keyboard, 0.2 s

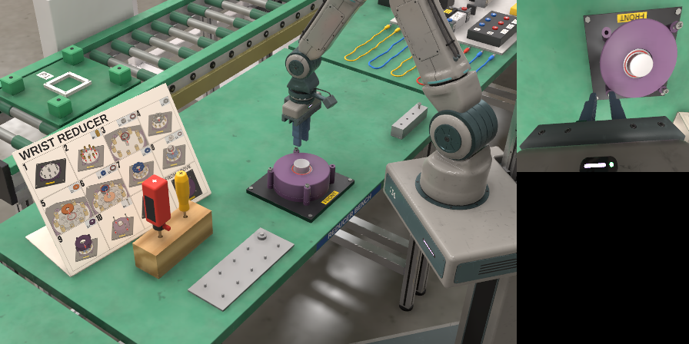R 105 1057 1585, 0 100 0, -60 0 -80, 23. Base. Camera 1152, 0 59 81, 100 0 0

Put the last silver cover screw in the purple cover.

> d37 r4 w27
